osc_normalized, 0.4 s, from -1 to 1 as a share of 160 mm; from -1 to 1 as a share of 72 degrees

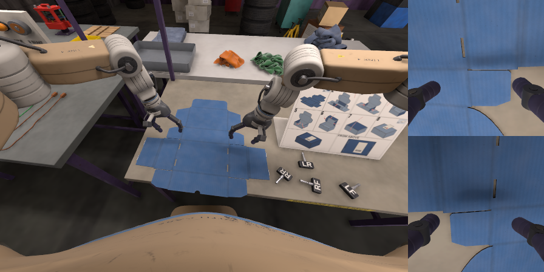R 404 -160 88, 2 19 -98, 15 97 19, 76, tips 0 -47 146, 0 46 146. L 451 143 87, -3 -19 -98, 15 97 -19, 76, tips 0 47 146, 0 -46 147. Base. Head 0 55. Camera 99 -3 550, 57 0 -82, 0 -100 0

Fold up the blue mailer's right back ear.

[-0.021, 0.023, 0.013, -0.003, -0.003, 0.000, -0.21, 0.000, 0.000, 0.000, 0.000, 0.000, 0.000, -0.022, 0.023, 0.007, 0.000, 0.000, 0.000, -0.21, 0.000, 0.000, 0.000, 0.000, 0.000, 0.000, -0.169, 0.236, -0.092, 0.000, 0.000]
